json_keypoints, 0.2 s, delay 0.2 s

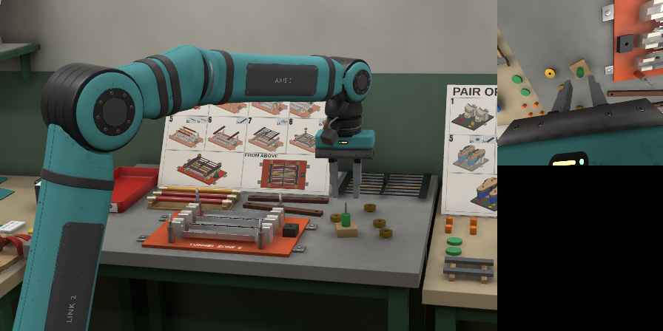R 760 -179 91, 0 0 -100, -34 94 0, 31. Camera -598 -880 598, 79 54 -28, 55 -83 -4
{"arm": {"points": [759.6, -178.2, 210.9, 768.7, -202.6, 91.0, 751.2, -154.6, 90.8]}}

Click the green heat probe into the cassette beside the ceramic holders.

{"arm": {"points": [759.6, -178.3, 164.6, 768.6, -202.7, 44.7, 751.1, -154.7, 44.5]}}
